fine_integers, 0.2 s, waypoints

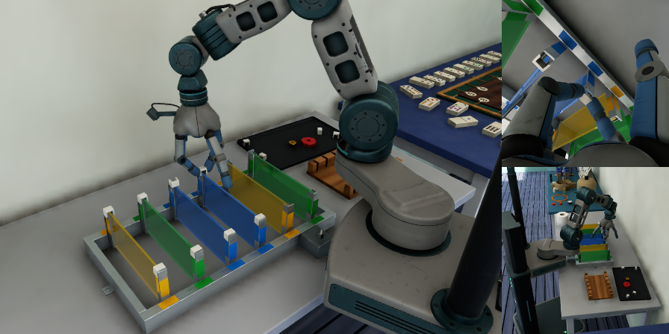R 527 14 119, -11 4 -99, -35 -94 0, 11, tips 0 -15 156, 99 0 156, 0 15 157, -98 0 156. Base. Camera 0 741 692, 40 -74 -54, -87 -49 2
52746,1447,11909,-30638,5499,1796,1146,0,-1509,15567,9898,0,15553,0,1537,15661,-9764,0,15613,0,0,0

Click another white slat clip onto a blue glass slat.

52750,1448,11400,-30640,5503,1787,30,0,669,14245,9914,0,15458,0,-2160,12862,-9741,0,15625,1,0,4
